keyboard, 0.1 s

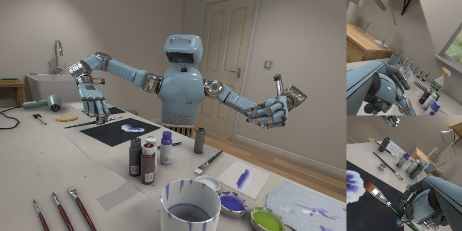R -284 236 687, 0 100 -1, 66 0 -75, 7, tips 16 75 127, 26 99 127, 7 98 127, -9 64 60, -21 62 53. L 253 132 546, -92 34 19, 21 0 98, 51, tips 16 -55 128, 26 -123 128, 7 -123 127, -9 -63 71, -20 -61 62. Camera 293, 2 27 96, 100 -7 0

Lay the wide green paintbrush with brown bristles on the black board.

R> d7 w19 q3 x7
